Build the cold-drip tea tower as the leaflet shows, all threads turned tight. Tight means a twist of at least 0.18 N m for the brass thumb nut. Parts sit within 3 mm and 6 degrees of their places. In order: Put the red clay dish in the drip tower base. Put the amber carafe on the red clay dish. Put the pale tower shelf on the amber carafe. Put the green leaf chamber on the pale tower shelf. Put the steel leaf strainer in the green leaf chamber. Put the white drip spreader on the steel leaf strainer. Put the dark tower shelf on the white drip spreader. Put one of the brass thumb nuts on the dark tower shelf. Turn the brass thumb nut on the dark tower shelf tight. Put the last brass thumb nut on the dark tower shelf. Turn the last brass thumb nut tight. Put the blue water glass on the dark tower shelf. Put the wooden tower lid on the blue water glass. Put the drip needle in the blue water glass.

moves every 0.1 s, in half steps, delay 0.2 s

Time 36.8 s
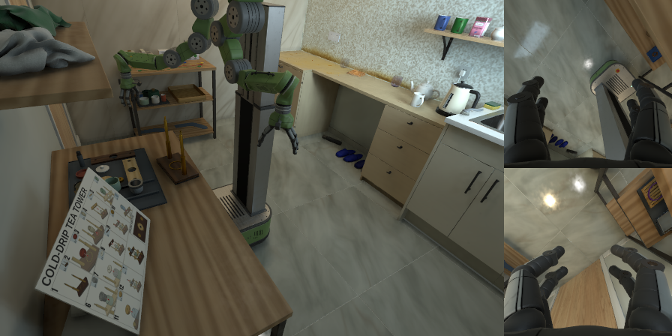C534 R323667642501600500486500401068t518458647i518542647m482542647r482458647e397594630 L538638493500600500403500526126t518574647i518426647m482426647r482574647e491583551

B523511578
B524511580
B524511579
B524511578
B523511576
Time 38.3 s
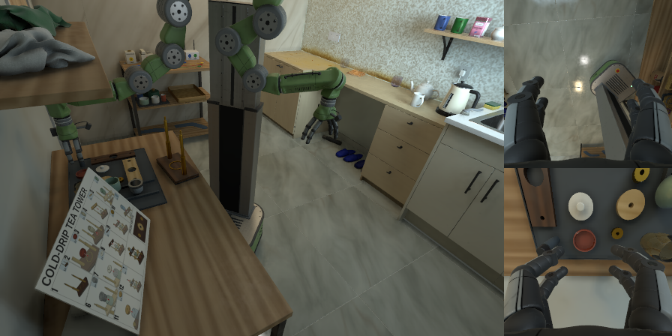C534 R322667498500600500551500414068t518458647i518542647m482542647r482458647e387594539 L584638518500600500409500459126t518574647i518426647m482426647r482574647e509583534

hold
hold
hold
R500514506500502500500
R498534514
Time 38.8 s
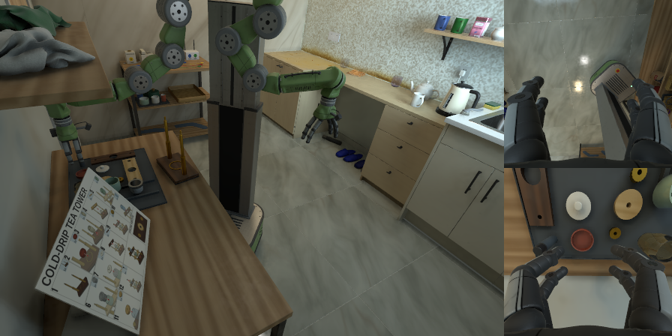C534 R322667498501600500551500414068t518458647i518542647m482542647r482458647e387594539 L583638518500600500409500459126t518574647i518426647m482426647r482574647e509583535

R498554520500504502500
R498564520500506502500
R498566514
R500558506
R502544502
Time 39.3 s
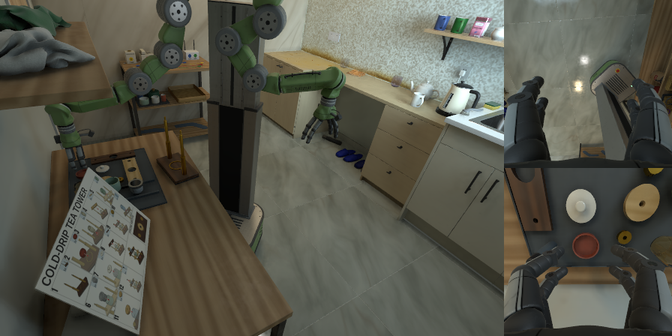C534 R321679502500600500548500412068t518458647i518542647m482542647r482458647e385596539 L583638518500600500409500459126t518574647i518426647m482426647r482574647e509583534

R502532500
R502524500
R502518502
R502510502
hold
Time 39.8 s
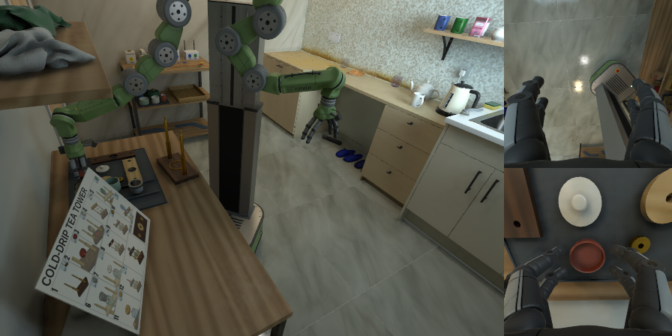C534 R322690502500600501548500412068t518458647i518542647m482542647r482458647e382596538 L583638518500600500409500459126t518574647i518426647m482426647r482574647e509583534

L502500502
hold
R502498502t500503500i500497500m500497500r500503500
Rt500508500i500492500m500492500r500508500
Rt500512500i500488500m500488500r500512500
Rt500512500i500488500m500488500r500512500
Rt500511500i500488500m500488500r500512500
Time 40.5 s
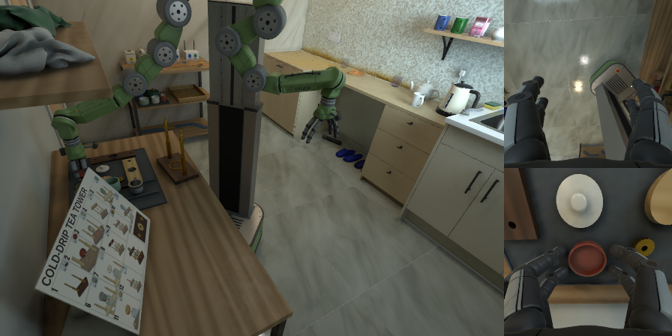C534 R321691502500600500548500412059t518463647i518538647m482538647r482462647e382596538 L583638518500600500409500459126t518574647i518426647m482426647r482574647e509583534

Rt500504499i500494499m500494499r500506499
Rt500508497i500488497m500489497r500511497
Rt500512496i500482495m500483495r500517495
R502496500i500483495
R502478500
R504458500
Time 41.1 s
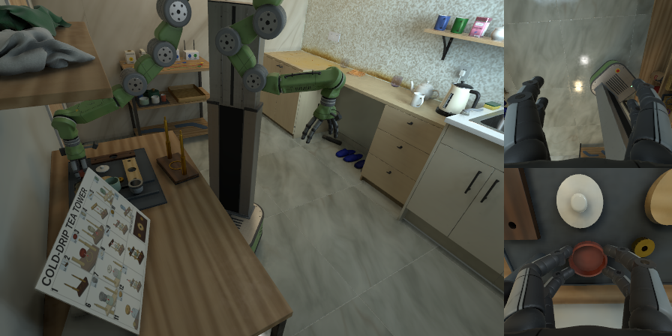C534 R321691502500600500548500412043t519471647i518530647m482530647r482470647e382596538 L583638518500600500409500459126t518574647i518426647m482426647r482574647e509583534

R514436496500496500500
R530422488500490500500
R548418478500484500500
R564424467500476500500
R576432461500470500500
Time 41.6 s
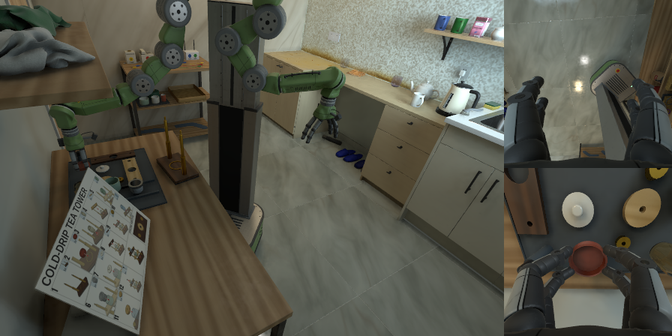C534 R327674499499600500554500416043t519471647i518530646m482530646r482470647e391598541 L583638518500600500409500459126t518574647i518426647m482426647r482574647e509583534

R580440459500466498500
R584448457502464498500
R586454455502464498500
R588456455500464498500
R588458455500464498500
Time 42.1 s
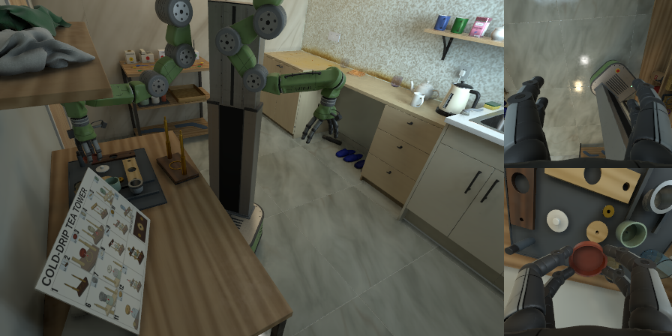C534 R348659488499600500577501436043t519471647i518530646m482530646r482470647e403598542 L584638518500600500409500459126t518574647i518426647m482426647r482574647e509583534

R590460457500464500500
R592462459500466500500
R594464461500466498500
R594464463500464498500
R594464471500464498500
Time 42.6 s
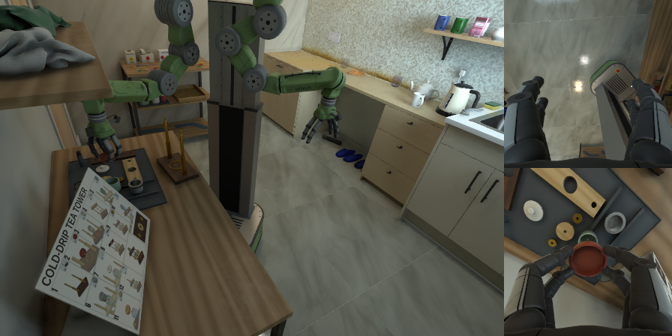C534 R372648476499600500593501464043t519471647i518530646m482530646r482470647e412596542 L584638518500600500409500459126t518574647i518426647m482426647r482574647e509583534

R596462477500464498500
R598462487500466498500
R598462499500466498500
R596460515500464498500
R594460527500464500500
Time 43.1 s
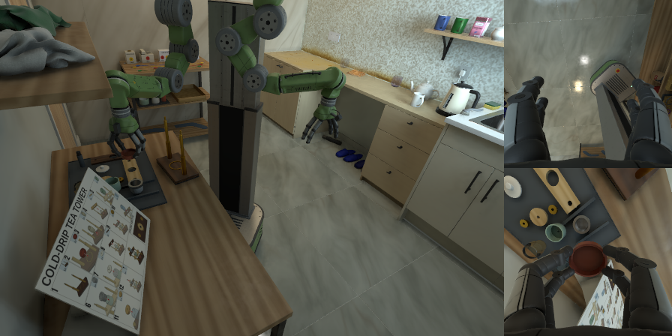C534 R398638471499600500600501496043t519471647i518530646m482530646r482470647e419593544 L584638518500600500409500459126t518574647i518426647m482426647r482574647e509583534

R588462543502466500500
R582464555502466498500
R577468563502466498500
R573472569502468498500
R563480567502476498500e501478562 Le500502500
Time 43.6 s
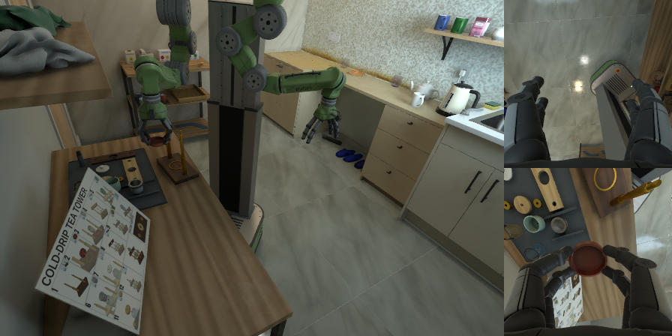C534 R422628482499600499596501529043t519471647i518530646m482530646r482470647e424588556 L584638518500600500409500459126t518574647i518426647m482426647r482574647e509583534

R551488560500486498500e496490552
R536494546500492498500
R524498530
R512500514502500500500
hold
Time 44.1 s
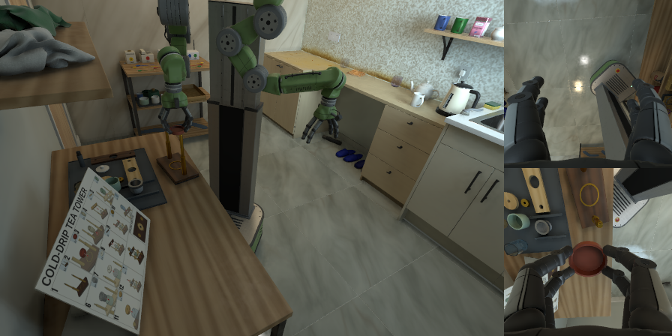C534 R435625496499600499591501541043t519471647i518530646m482530646r482470647e424586569 L584638518500600500409500459126t518574647i518426647m482426647r482574647e509584534

hold
hold
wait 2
R498500502
hold
hold
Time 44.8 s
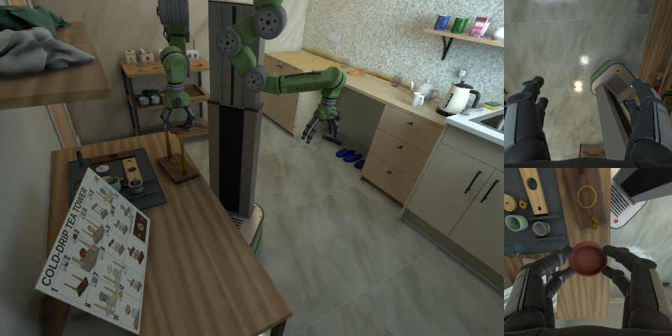C534 R435625497499600500591501541043t519471647i518530646m482530646r482470647e424586569 L584638518500600500409500459126t518574647i518426647m482426647r482574647e509584534

hold
B499500496
B497502484
B494504468
B490506452
B488507441
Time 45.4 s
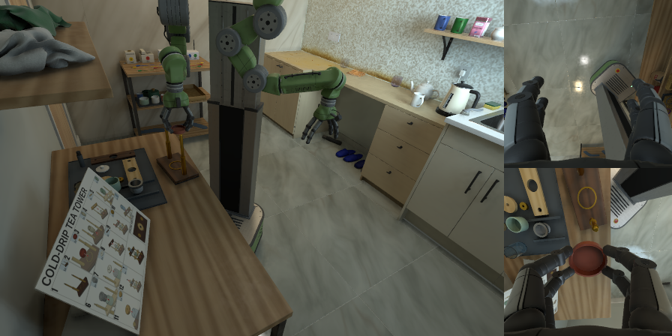C534 R433625498499600500592501538043t519471647i518530646m482530646r482470647e425586573 L583638515500600500408500462126t518574647i518426647m482426647r482574647e509584534

R503498506 B487508434
B487508432
B487508434
B488507441
B491506453
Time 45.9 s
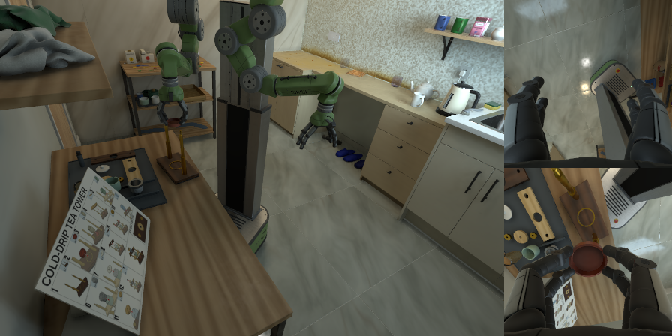C534 R425625516499600500599501516043t519471647i518530646m482530646r482470647e434586590 L575638498500600500401500484126t518574647i518426647m482426647r482574647e507584532

B494504468
B497502485
hold
hold
hold
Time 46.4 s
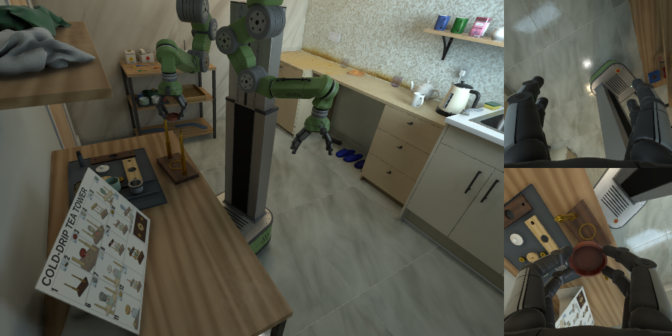C534 R423625525499600500600501503043t519471647i518530646m482530646r482470647e440586597 L569638489500600500400500497126t518574647i518426647m482426647r482574647e506584532

hold
Ri501484496m501484496r501516496
Ri501484496m501484496r501516496
Rt499511497i501484495m501484495r501516495
Ri501484495m501484495r501516495
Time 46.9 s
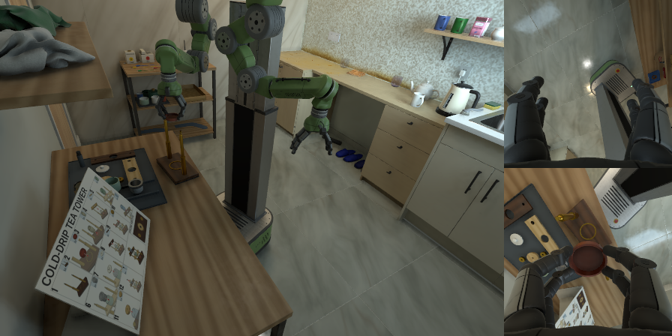C534 R422625525499600500600501504043t519471647i518530646m482530646r482470647e439586596 L568638489500600500400500497126t518574647i518426647m482426647r482574647e506584532

Ri501484496m501485496r501516496
Ri501484496m501485496r501516496
R497514499i501484496m501485496r501516496
R497532497i501484496m501485496r501516496
R496554495i501484496m501485496r501516496
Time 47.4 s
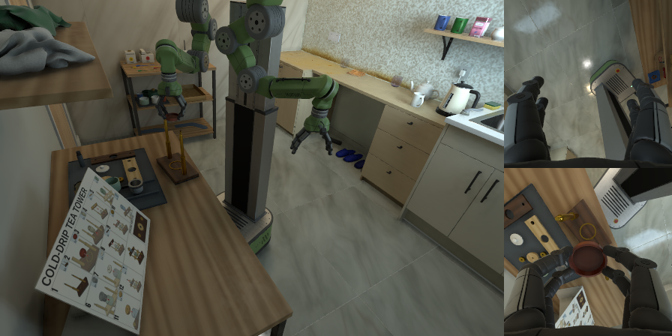C534 R422626525499600500600501504043t518471647i518530646m482530646r482470646e439587596 L568638489500600500400500497126t518574647i518426647m482426647r482574647e506584532

R497570497i501484496m501485496r501516496
R497580499499500498500i501484496m501485496r501516496
R498582501i501484496m501485496r501516496
R501582502i501484496m501484496r501516496
R501582502i501484496m501484496r501516496
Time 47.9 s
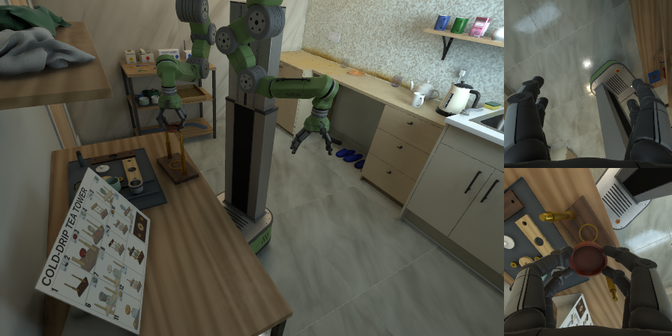C534 R421643524500600500600500504043t518471647i518530646m482530646r482470646e440597597 L568638489500600500400500497126t518574647i518426647m482426647r482574647e506584532

R501582502i501484496m501485496r501516496
R500582500i501484496m501485496r501516496
R500582500i501484496m501485496r501516496
R501582502i501484496m501485496r501516496
R499574503i501484496m501485496r501516496
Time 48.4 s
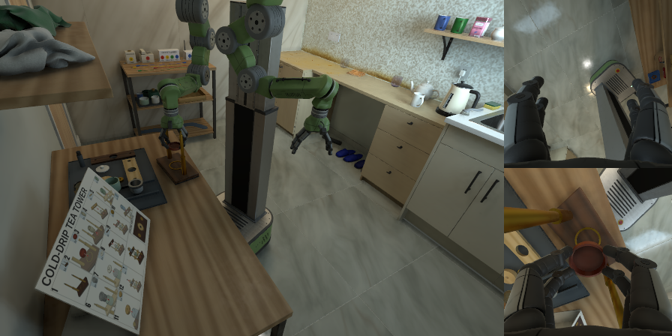C534 R422666524500600501600500504043t518471647i518530646m482530646r482470646e440604598 L568638489500600500400500497126t518574647i518426647m482426647r482574647e506584532

R499562503i501484496m501484496r501516496
R499548503i501484496m501484496r501516496
R501532502i501484496m501485496r501516496
R501518502i501484496m501485496r501516496
Ri501484496m501485496r501516496
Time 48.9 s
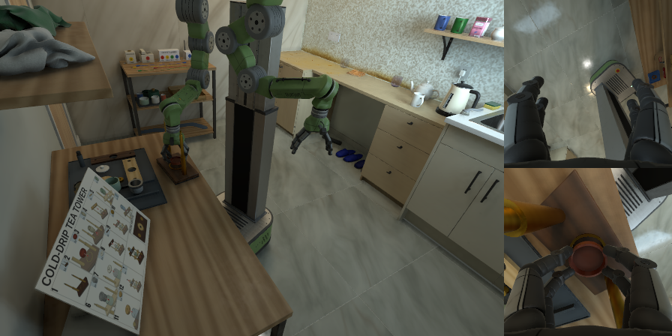C534 R421683524500600500600500504043t518471647i518530646m482530646r482470646e440608597 L568638489500600500400500497126t518574647i518426647m482426647r482574647e506584532

Ri501484496m501485496r501516496
Ri501484496m501485496r501516496
Ri501484496m501485496r501516496
R500502500i501484496m501485496r501516496
R500506500501500502500i501484496m501485496r501516496
R501510502i501484496m501485496r501516496
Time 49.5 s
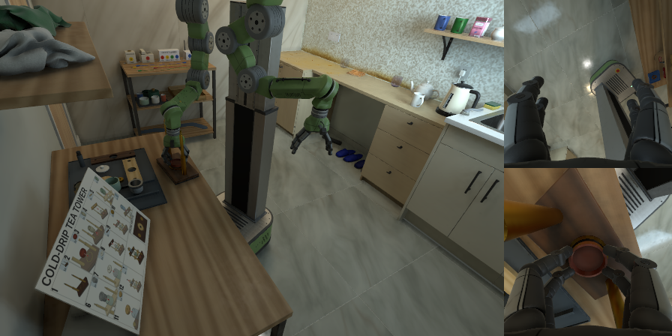C534 R421685524500600500600500504043t518471647i518530646m482530646r482470646e440608597 L568638489500600500400500497126t518574647i518426647m482426647r482574647e506584532

R501510502i501484496m501485496r501516496
R498510501i501484496m501485496r501516496
R501500502i501484496m501485496r501516496
Ri501484496m501485496r501516496
R500500500i501484496m501485496r501516496
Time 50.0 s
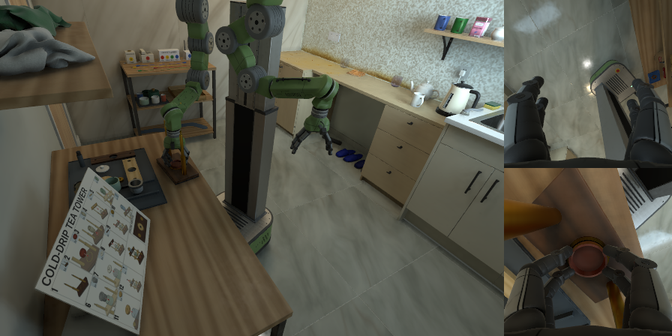C534 R422686524499600500600501504043t518471647i518530646m482530646r482470646e440608597 L568638489500600500400500497126t518574647i518426647m482426647r482574647e506584532

Ri501484496m501485496r501516496
Ri501484496m501485496r501516496
Ri501484496m501485496r501516496
Rt500510498i501486497m501486497r501514497
R498500501t500504499i500493499m500494499r500507499
Rt500499500i500501500m500501500r500499500
hold
Rt500499500i500502500m500502500r500499500
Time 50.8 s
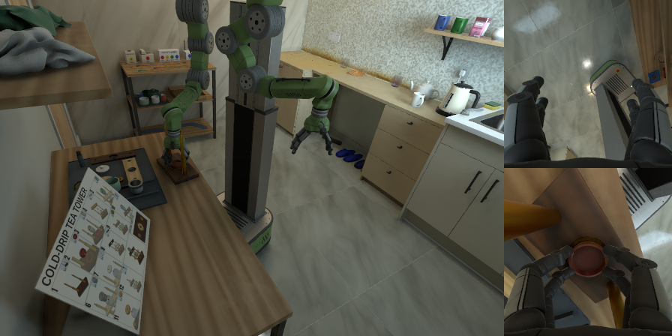C534 R421686524499600500600501504045t519470647i518531646m482530646r482469647e440608597 L568638489500600500400500497126t518574647i518426647m482426647r482574647e506584532

Rt500498500i500502500m500502500r500499500
Rt500496500i500504500m500504500r500497500
Rt500489500i500511500m500511500r500490500
Rt500491500i500513500m500513500r500490500
Ri500508500m500508500r500493500
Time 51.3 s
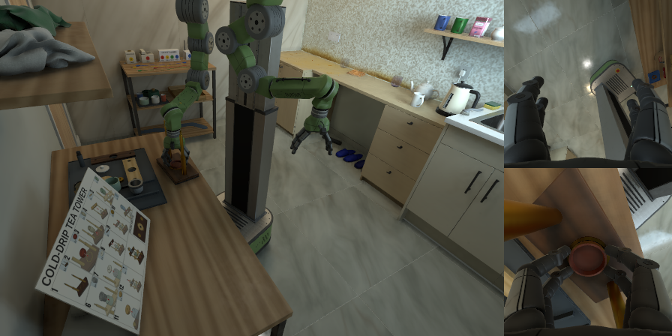C534 R421686524499600500600501504055t519464647i518535646m482535646r482465647e440608597 L568638489500600500400500497126t518574647i518426647m482426647r482574647e506584532

Ri500502500m500502500
hold
R500498500
R500484500
R500464500
R501436502
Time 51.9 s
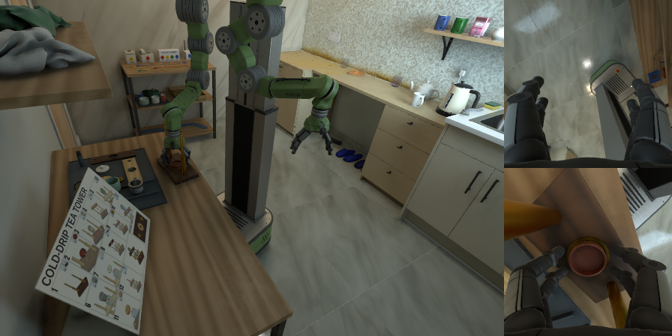C534 R421685524499600500600501503068t519458647i518543646m482542646r482458647e440608597 L568638489500600500400500497126t518574647i518426647m482426647r482574647e506584532

R501414502
R499400503
R498392501
R500390500
R500390500
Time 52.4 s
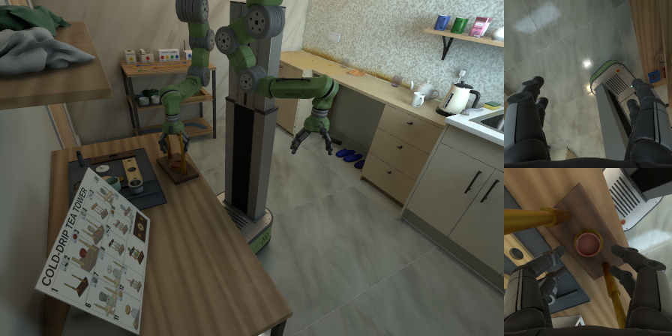C534 R421662524499600500600501504068t519458647i518543646m482542646r482458647e440603599 L568638489500600500400500497126t518574647i518426647m482426647r482574647e506584532

R500394500
R500396500
R497406499
R492422497
R475434491502502499500
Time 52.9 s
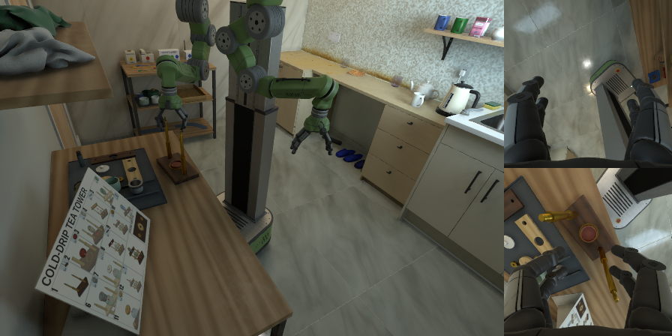C534 R421634524499600500600501504068t519458647i518543646m482542646r482458647e439594596 L568638489500600500400500497126t518574647i518426647m482426647r482574647e506584532

R454446484502504499500
R433460474502506499500
R414474467500508500500
R402494467500512500500
R396514470499514503500
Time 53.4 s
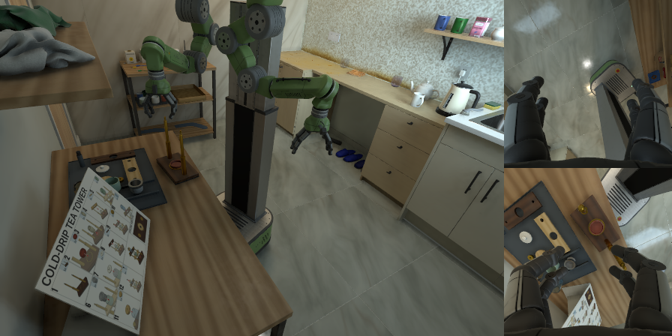C534 R407621519500600501600500499068t519458647i518543646m482542646r482458647e436584585 L568638489500600500400500497126t518574647i518426647m482426647r482574647e506584532

R399532477499514503500
R403544486499512503500e461518464
R406552498498514501500
R407558506498514501500
R409560516499514503500
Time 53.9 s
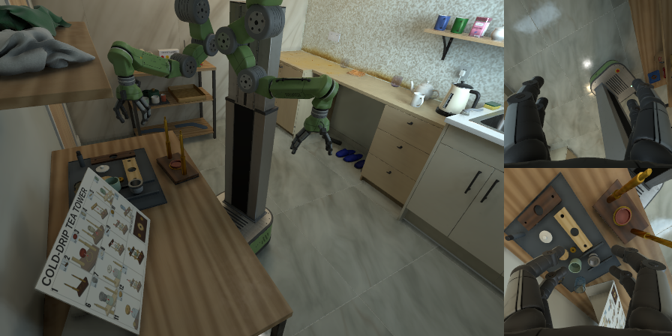C534 R381630513501600501599499487068t519458647i518543646m482542646r482458647e425587573 L568638488500600500400500497126t518574647i518426647m482426647r482574647e506584532

R412562522499514503500
R413560526499514503500
R413558530497514503500
R412554533497514503500
R411552535499512503500
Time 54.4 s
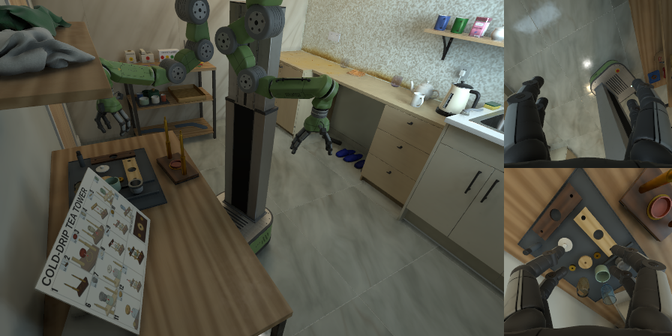C534 R357646519501600501597499474068t519458647i518542646m482542646r482458647e414593569 L568638488500600500400500497126t518574647i518426647m482426647r482574647e506584532

R411550535499512503500
R411550535499514503500
R418546532499512503500
R428540530499508503500
R445530523
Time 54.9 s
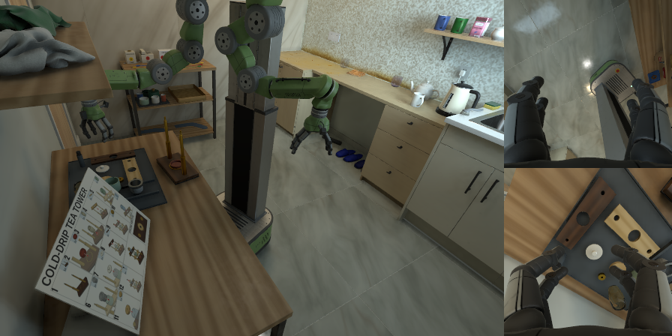C534 R333659528501600500593499464068t519458647i518542646m482542646r482458647e398592567 L568638489500600500400500497126t518574647i518426647m482426647r482574647e506584532

R463522515
R482514510
R495504504
hold
hold
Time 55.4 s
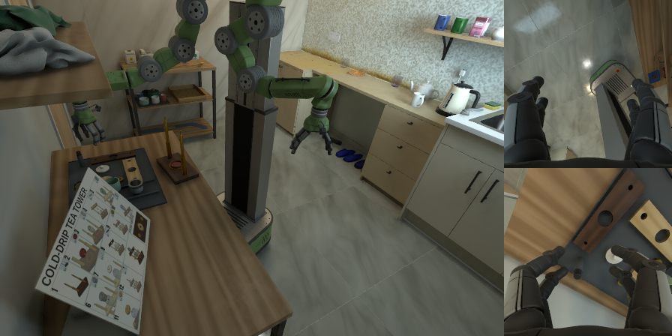C534 R324665532501600500593499462068t519458647i518542646m482542646r482458647e391590566 L568638489500600500400500497126t518574647i518426647m482426647r482574647e506584532

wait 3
R502498499
hold
hold
R503498501
B502500506
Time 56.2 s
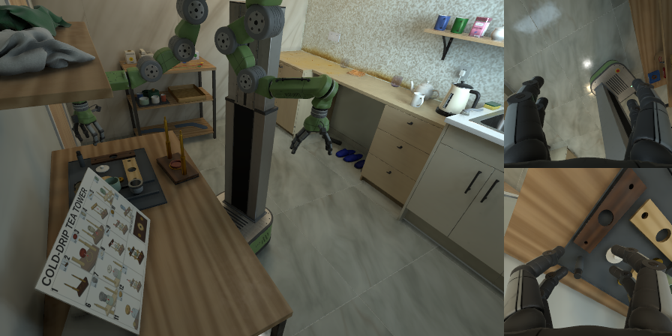C534 R324665531500600500593500462068t519458647i518542646m482542646r482458647e391590566 L568638489500600500400500497126t518574647i518426647m482426647r482574647e506584532

B505500519
B510499536
B515499551
B518499562
B519499567
